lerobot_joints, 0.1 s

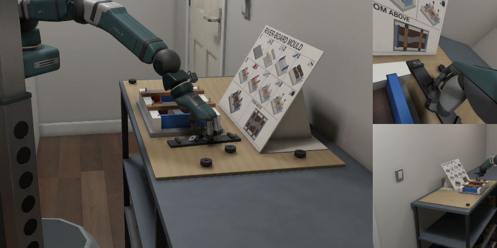R joints 98 73 42 25 10, -33 -791 883, 10 -6 -99, -28 -96 3, 7, tips 18 30 107, 18 61 108, 6 44 69. Torso joints 655. Base. Camera -1198 -1437 1405, 80 49 -34, 52 -85 2
{"j1.pos": 98.2, "j2.pos": 73.0, "j3.pos": 42.2, "j4.pos": 25.5, "j5.pos": 10.0, "grip.pos": 7, "thumb_x.pos": 17.7, "thumb_y.pos": 30.1, "thumb_z.pos": 106.9, "index_x.pos": 18.2, "index_y.pos": 60.7, "index_z.pos": 108.4, "middle_x.pos": 6.4, "middle_y.pos": 43.9, "middle_z.pos": 69.3, "t1.pos": 654.6, "forward.pos": 0.0, "left.pos": 0.0, "turn_left.pos": 0.0}

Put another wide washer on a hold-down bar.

{"j1.pos": 98.2, "j2.pos": 73.2, "j3.pos": 41.9, "j4.pos": 25.6, "j5.pos": 10.0, "grip.pos": 0, "thumb_x.pos": 17.4, "thumb_y.pos": 32.6, "thumb_z.pos": 105.2, "index_x.pos": 19.0, "index_y.pos": 56.0, "index_z.pos": 105.9, "middle_x.pos": 6.4, "middle_y.pos": 43.9, "middle_z.pos": 66.8, "t1.pos": 654.5, "forward.pos": -0.1, "left.pos": 0.0, "turn_left.pos": 0.0}
